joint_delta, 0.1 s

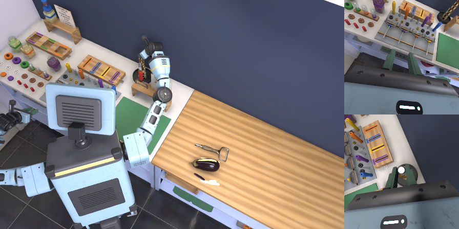R joints 122 46 -70 45 97 -77 144, 710 -446 253, 54 34 -78, 55 -83 2, 21. L joints 140 82 -93 133 -88 55 20, 461 263 259, 62 -46 -64, -59 -81 1, 34. Torso joints 411. Base. Camera -488 -198 1612, 45 -20 -87, -31 -95 5

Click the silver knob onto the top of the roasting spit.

R508486496477493481495479 L502498501498501501500500
